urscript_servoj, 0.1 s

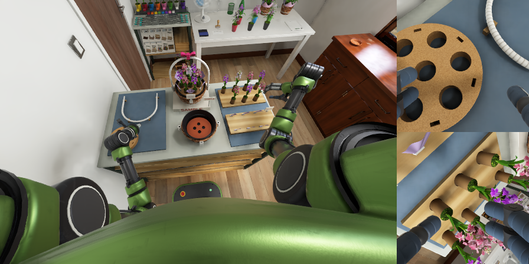R joints 37 34 84 0 -106 -94, 612 -512 183, 48 44 -76, 32 72 62, 46, tips 0 -32 145, 12 31 147, -12 31 147. L joints 19 -12 122 25 -67 95, 505 355 90, 44 43 -79, 64 -77 -6, 95, tips 0 57 146, 12 -55 147, -12 -55 147. Torso joints 658. Base. Camera 96 -9 804, 45 -6 -89, -13 -99 0
servoj([0.6492, 0.5890, 1.4731, -0.0007, -1.8565, -1.6400]) # right
rq_move(162) # right
set_thumb([0.000, -0.032, 0.145]) # right
set_index([0.012, 0.031, 0.147]) # right
set_middle([-0.012, 0.031, 0.147]) # right
servoj([0.3239, -0.2045, 2.1332, 0.4448, -1.1679, 1.6615]) # left
rq_move(63) # left
set_thumb([0.000, 0.057, 0.146]) # left
set_index([0.012, -0.055, 0.147]) # left
set_middle([-0.012, -0.055, 0.147]) # left
set_torso([0.658])
set_base([0.000, 0.000, 0.0000])

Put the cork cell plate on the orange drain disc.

set_thumb([0.000, -0.032, 0.146]) # right
servoj([0.3974, -0.1811, 2.0515, 0.3554, -1.0657, 1.7426]) # left
rq_move(62) # left
set_index([0.012, -0.056, 0.147]) # left
set_base([0.000, 0.000, -0.0002])
